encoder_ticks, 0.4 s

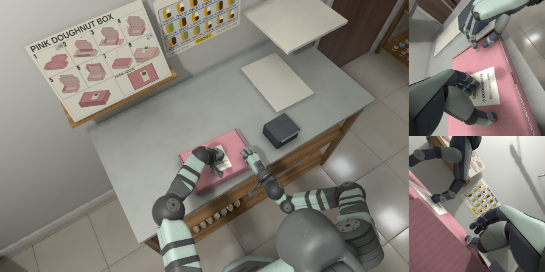R joints 31 43 94 100 -65 25 -141, 546 -188 878, 79 2 -61, 61 2 79, 13, tips 13 27 104, 18 53 106, 3 54 105, -10 54 102. L joints 93 -2 61 58 38 -14 -80, 566 -63 877, -7 14 -99, -50 85 16, 58, tips 13 -3 104, 17 -74 105, 3 -74 105, -10 -76 102. Torso joints 771. Base. Camera 105 139 1987, 47 -17 -86, -44 -89 -7
2402,2543,3118,3182,1303,2336,444,13,13,27,104,18,53,106,3,54,105,-10,54,102,3104,2029,2746,2705,2479,1894,1141,58,13,-3,104,17,-74,105,3,-74,105,-10,-76,102,771,0,0,2048

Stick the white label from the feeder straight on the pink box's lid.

2401,2541,3117,3180,1304,2337,443,24,13,16,106,18,53,106,3,53,105,-10,54,102,3141,2066,2765,2819,2500,1937,1184,60,13,-4,104,18,-76,105,3,-76,105,-10,-76,102,770,0,0,2048
